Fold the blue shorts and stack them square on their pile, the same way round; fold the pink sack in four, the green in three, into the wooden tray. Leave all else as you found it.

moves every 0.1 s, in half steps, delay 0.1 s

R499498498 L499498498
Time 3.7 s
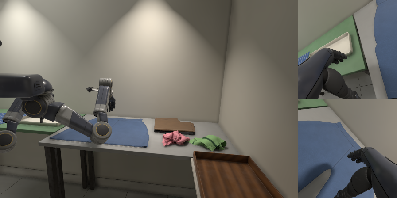C512 R429583517500600500490500599096t515488623i521606624m504606625r487607622l472604602e440585436 L330593513500600500510500401096t515512623i521394624m504394625r487393622l472396602e328596432

B500501497
B500503491
B500505482
B500508472
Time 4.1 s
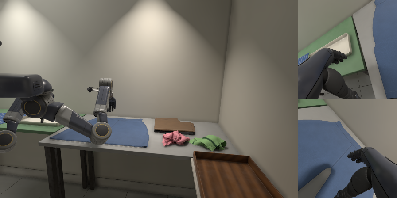C512 R432583513500600500493500600096t515488623i521606624m504606625r487607622l472604602e440585433 L332593512500600500507500400096t515512623i521394624m504394625r487393622l472396602e327596432

B500511463
L498500497 B500514454
B500515447
B500517440
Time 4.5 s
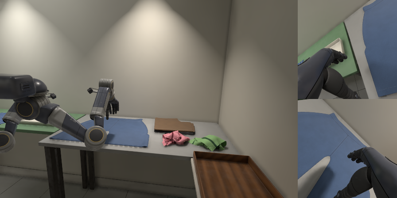C512 R439583498500600500506500600096t515488623i521606624m504606625r487607622l472604602e437585417 L340593510500600500494500400096t515512623i521394624m504394625r487393622l472396602e325596431

B500519435
B500521430
B500522425
B500523422
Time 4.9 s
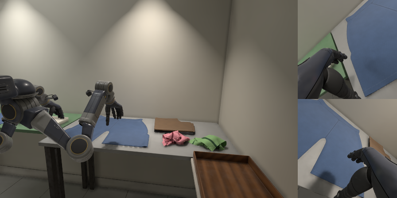C512 R447583471500600500527500596096t515488623i521606624m504606625r487607622l472604602e428585392 L353593504500600500473500404096t515512623i521394624m504394625r487393622l472396602e321596429

B500523420
B501523420
B501523420
B501523421
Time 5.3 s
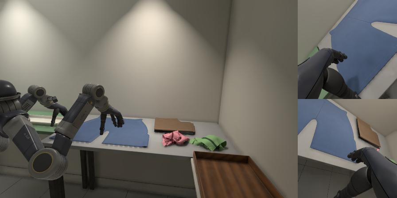C512 R449583439500600500549500587096t515488623i521606624m504606625r487607622l472604602e411585367 L366593493500600500451500413096t515512623i521394624m504394625r487393622l472396602e317596429

B500522423
B500521427
B500520432
B500519438
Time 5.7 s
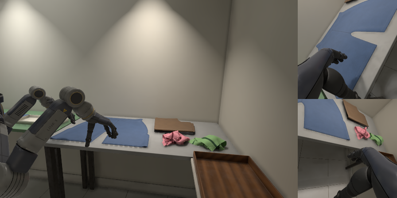C512 R443583407500600500569500572096t515488623i521606624m504606625r487607622l472604602e391585348 L375593480500600500431500428096t515512623i521394624m504394625r487393622l472396602e313596430

B500516444
B500514451
B500512459
B500509468
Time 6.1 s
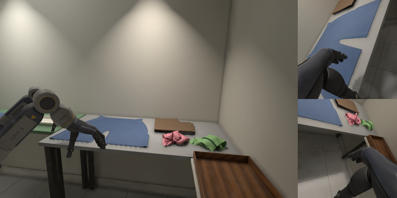C512 R436583389500600500579500561096t515488623i521606624m504606625r487607622l472604602e375585338 L380593472500600500421500439096t515512623i521394624m504394625r487393622l472396602e310596431

B500507477
B500504486
hold
hold
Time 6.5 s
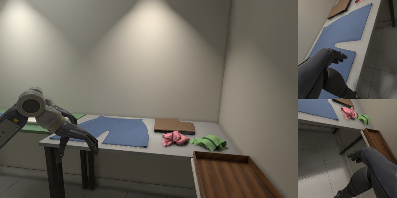C512 R434583385500600500581500559096t515488623i521606624m504606625r487607622l472604602e370585336 L380593470500600500419500441096t515512623i521394624m504394625r487393622l472396602e310596431

R497498502 L498500501 B500500500
R491498511500498500500 L497498512
R485498523500496500500t500501500r500499500l500499500 L494498526t500499500r500502500l500501501
R478498538500492500500t500505502i500497501m500498500 L494498539500498500500t500495502i500503501m500502500
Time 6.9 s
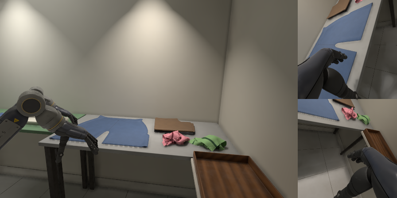C512 R433583388500600500580500560096t515488623i521606624m504606625r487606622l472604602e370585336 L380593472500600500419500441096t515512623i521394624m504394625r487394622l472396602e311596432

R471498548500490500500t500502501m500497500r500497500l500499501 L493500552t500498501m500503500r500502500l500501501
R463500562500488500500r500498500l500497502 L493500565500498500500r500501500
R459502572500486500500t500501500i500498500m500497500r500497500l500498501e518502514 L493500575500496500500t500499500i500502500m500503500r500502500l500502501
R457502573500486500500m500498500e521500515 L495498578m500502500
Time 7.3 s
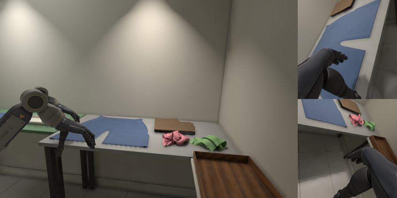C512 R426584401500600500575500567096t515491624i521602625m504603625r488603622l472601604e373586339 L379594486499600500420499440096t515509624i521398625m504397625r488396622l472399604e315596437

R456500572500486500500t500502500i500498500m500497500r500498500e524500519 L495498578499498498500t500498500i500502500m500503500r500503500l500501501
R454502573500484500500l500499501e525500524 L497498577500496497500
R454502573500484500500t500502500i500498500m500497500r500497500l500498501e528498524 L497500577502496499500t500498500i500502500m500503500r500503500l500501500
R456504572502486499500t500506501i500497501m500499500r500498500 L497500574t500494501i500503501m500501500l500501500
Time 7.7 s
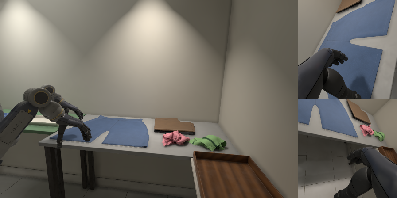C512 R416584416500600500566501575091t515494624i521600625m504600625r488601622l472600604e379585344 L379594503500600500422500438091t515506624i521400625m504400625r488399622l472401605e322594444

R456504572502486499500t500503500i500498500m500497500r500497500l501500500 L499500573500498500500t500498500i500501500r500503500
R455504570500486500500t500505501i500498500m500499500l500499501 L499498573500496500500t500495501i500502500m500501500r500502500l500500501
R454506569500486500500t500501500m500497500r500497500l500497502 L500500572t500499500m500503500r500503500l500502501e529482536
R455506567500486500500t500504500i500499500m500499500 L502500570502498499500t500496500m500502500e527482537
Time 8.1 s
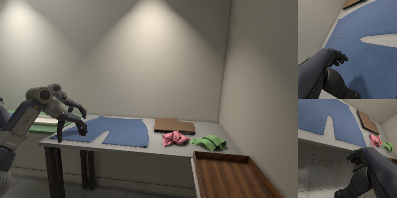C512 R407586432500600500558500581084t515499625i521597626m504598625r488598622l472598605e386585352 L379594519499600500423499436084t515502625i521403626m504402625r488403622l472402605e329590452

R455506567500486500500t500509501i500497501m500497500r500497500l500497501 L502498570502496499500t500490501i500504501m500503500r500503500l500502501e527484540
R455506567500486500500t500501500i500499500m500499500 L501500569t500499500i500501500m500501500l500501501
R452508567501486502500t500506500i500495500m500496500r500497500l500498501e529490546 L502500568499498498500t500493500i500505500m500504500r500502500l500502501
R451508565503486500500t500496499i500500499m500499500e525488548 L502500568499498498500t500504499i500498499m500501500
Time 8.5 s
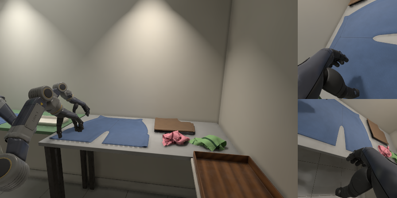C512 R396588448499600500548501588073t515505625i521593626m504594625r488594622l472595607e393583362 L380594536500600499424499435073t515495625i521407626m504406625r488406621l472405607e335587462

R453508564502486499500t500505500i500498500m500497500r500498500l500498501 L504500566502496499500t500494500i500502500m500503500r500503500l500503501
R454508563500488500500t500497500i500499500 L506500565t500503499i500502500m500503500
R453510564500488500500t500504500i500497500r500497500l500498501 L507498564502496499500t500496500m500502500r500503500l500502501
R453510564502486499500t500499499m500497500 L506500565t500502500m500503500
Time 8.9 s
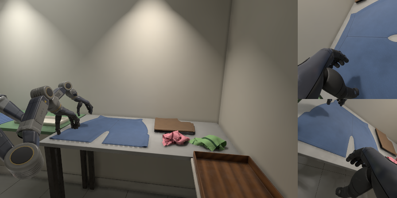C512 R387590461500600499540501592072t515505625i521591626m504592625r488592622l472593608e399581375 L382594548500600500426500433072t515495625i521408626m504408625r488408621l472407608e338583472

R452510563502486499500t500503500m500498500r500497500l500497501 L506500562500498500500t500496500i500501500m500502500r500503500l500502501
R452512560500488500500t500514499i500492500m500494499e512490561 L506502562500498500500t500489500i500505500m500503500
R452514560500488500500t500501500i500499500m500499500r500497500l500497501e509490560 L508504561t500499500i500504500m500504500r500503500l500503501
R452518560500486500500t500506499i500496500m500497500 L509510560500496497500t500501500i500499500m500501500
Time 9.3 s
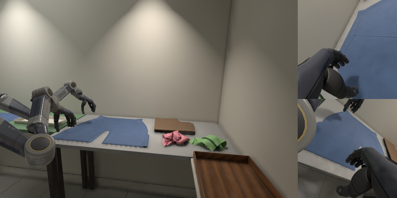C512 R377593474500600500531500595059t515513624i521586626m504588625r488589622l472590609e401579389 L383595562499600500427499432061t515488625i521412626m504412625r488412621l472409609e339579483

R452522560500486500500t500496500m500497501r500496500l500499500 L511514559t500497499i500502500m500503500r500503500l500503500
R451528558503488500500 L511520556502498499500t500501500m500503500
R451532555503488500500t500498500i500498500m500497500r500497500l500497500 L513526555500498500500t500496500r500504500l500503500
R451534555500488500500t500504500m500500499e489506550 L515532554500496500500t500487499i500508500m500505500e495486544
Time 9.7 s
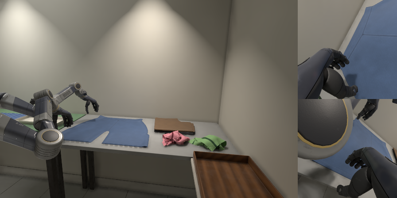C512 R366599487500600500521500598059t515510624i521584626m504585626r488585622l472588609e399581402 L386600575500600499428499431059t515489625i521414626m504415625r488415621l472413609e339576493

R451538555500488500500t500502500i500497500m500497500r500497500l500497500e487504549 L515534554t500499500i500504500r500503500l500503500
R450540554502488499500t500505500m500498500l500498500e483510547 L516536553502498499500t500501500i500501500m500501500
R451542551502488499500t500511499i500494500m500496500r500497500l500497500e480514544 L517536550502498499500t500505500i500501500m500502500r500503500l500502500
R457536543500490500500t500501500i500499500m500499500e481512539 L513532542502498499500
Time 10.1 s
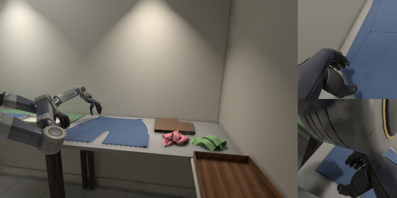C512 R356608499501600500512500599049t515517624i521580626m504582625r488582622l472583609e396582413 L390608587499600499429499429052t515485624i521418626m504418625r488418621l472416609e336573504

R466530535501492502500t500506500i500495500m500497500r500498500e482508533 L512526533i500503500m500503500l500502500
R473522524501494502500t500495500i501500500m500498500 L511520525502498499500t500496500m500501500
R480514517t500496500 L507512517t500499500
R490506507502498499500i500502500 L502504506
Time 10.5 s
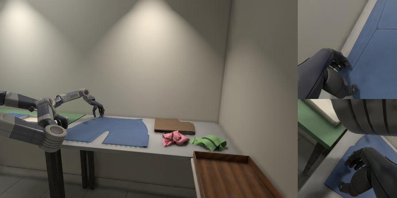C512 R349614506500600499507501600049t515515624i522579626m504579625r488580622l472582609e393584419 L393613594500600500430500428048t515484624i521421626m504420625r488420621l472418609e333571511

Lt500502500
R499498498
hold
hold
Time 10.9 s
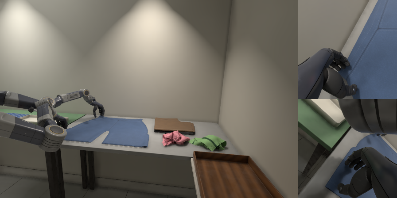C512 R349614506500600500507500600050t515515624i521579626m504579625r488580622l472582609e393584419 L393613594500600500430500428050t515486624i521421626m504420625r488420621l472418609e333571511

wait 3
R499498496 L498496497
hold
R499498498
hold
R499504498 L499504498
R499514498 L499512498
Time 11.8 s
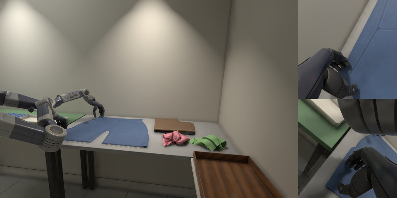C512 R349614506500600500507500600050t515515624i521579626m504579625r488580622l472582609e392584419 L393613594500600500430500428050t515486624i521421626m504420625r488420621l472418609e333571511

R499520498 L498518497
R500522497 L498520497
R500518497 L499516498
R499510498 L499510498
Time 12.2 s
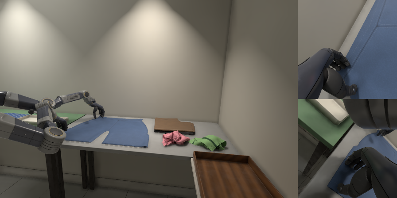C512 R349618506500600500507500600050t515515624i521579626m504579625r488580622l472582609e392586417 L393618594500600500430500428050t515486624i521421626m504420625r488420621l472418609e333573511

R499506498 L498506497
R499506498 L498506497
L499508498
L499510498
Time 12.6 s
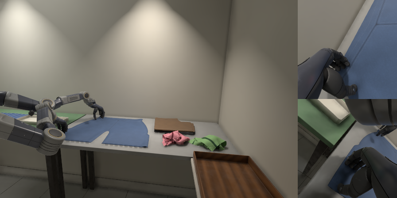C512 R349619506500600500507500600050t515514624i521579626m504579625r488580622l472582609e392587417 L393618594500600501430501428050t515486624i521421626m504420625r488420621l472418609e332574511

Lm499500500
Li501499499
Rm499501501 Li501499500
R499506498 Li501498500m500500501
Lt500499500
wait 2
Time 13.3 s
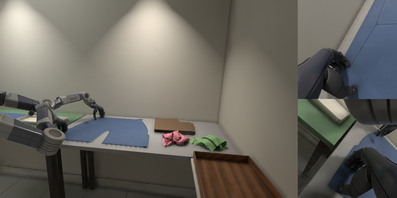C512 R349619506500600500507500600050t515514624i521579626m504579625r488580622l472582609e392587417 L393618594501600501430501428050t515486624i521421625m504421625r488420621l472418609e332574511

R500508500t500504500i500498500m500499500r500494500l500493500 L496508498t500496500i500501500m500501500r500506500l500506500
R500506503t501511499i500494499m500497499 L495508496t501488499i500506500m500503500
Rt502523496i500489498m500494499 L494508495t501476496i499512499m500506499
R500506503t503534491i500482497m501490498r500497500l500498500 L495508494t503466490i499519497m500511498r500504500l500502500
R500504503t503531489i500482496m501489498r500496500l500496500 L494508492t503470489i499520496m500512498r500505500l500504500
